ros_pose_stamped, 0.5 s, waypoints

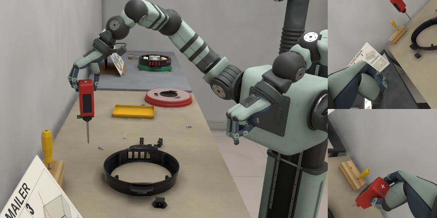R 562 -346 307, 1 0 -100, 93 -38 1, 37, tips 13 15 105, 17 64 105, 3 64 105, -10 55 101. L 413 119 272, 0 1 -100, -91 42 0, 0, tips 18 -38 67, 14 -40 105, 5 -37 62, -9 -34 56. Base. Camera 1042 599 611, -60 -72 -33, -78 63 5
right_pose: {position: {x: 0.5620, y: -0.3463, z: 0.3070}, orientation: {x: 0.830, y: 0.558, z: 0.004, w: 0.002}}
right_gripper: {position: 0.0366}
right_thumb: {thumb_x: 0.0129, thumb_y: 0.0147, thumb_z: 0.1045}
right_index: {index_x: 0.0172, index_y: 0.0637, index_z: 0.1054}
right_middle: {middle_x: 0.0030, middle_y: 0.0641, middle_z: 0.1051}
right_ring: {ring_x: -0.0101, ring_y: 0.0552, ring_z: 0.1012}
left_pose: {position: {x: 0.4134, y: 0.1194, z: 0.2723}, orientation: {x: -0.540, y: 0.842, z: 0.003, w: 0.003}}
left_gripper: {position: 0.0000}
left_thumb: {thumb_x: 0.0182, thumb_y: -0.0375, thumb_z: 0.0675}
left_index: {index_x: 0.0144, index_y: -0.0402, index_z: 0.1046}
left_middle: {middle_x: 0.0048, middle_y: -0.0365, middle_z: 0.0623}
left_ring: {ring_x: -0.0088, ring_y: -0.0336, ring_z: 0.0557}
base: {forward: 0.0000, left: 0.0000, turn_left: 0.000}

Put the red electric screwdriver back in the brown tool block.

right_pose: {position: {x: 0.5610, y: -0.3459, z: 0.3086}, orientation: {x: 0.830, y: 0.558, z: 0.005, w: 0.003}}
right_gripper: {position: 0.0220}
right_thumb: {thumb_x: 0.0141, thumb_y: 0.0386, thumb_z: 0.0985}
right_index: {index_x: 0.0169, index_y: 0.0498, index_z: 0.1025}
right_middle: {middle_x: 0.0034, middle_y: 0.0555, middle_z: 0.1027}
right_ring: {ring_x: -0.0101, ring_y: 0.0545, ring_z: 0.1011}
left_pose: {position: {x: 0.4125, y: 0.1198, z: 0.2727}, orientation: {x: -0.540, y: 0.842, z: 0.003, w: 0.004}}
left_thumb: {thumb_x: 0.0180, thumb_y: -0.0383, thumb_z: 0.0677}
left_index: {index_x: 0.0143, index_y: -0.0400, index_z: 0.1049}
left_middle: {middle_x: 0.0048, middle_y: -0.0365, middle_z: 0.0622}
left_ring: {ring_x: -0.0088, ring_y: -0.0336, ring_z: 0.0556}
base: {forward: 0.0125, left: 0.0009, turn_left: 0.192}
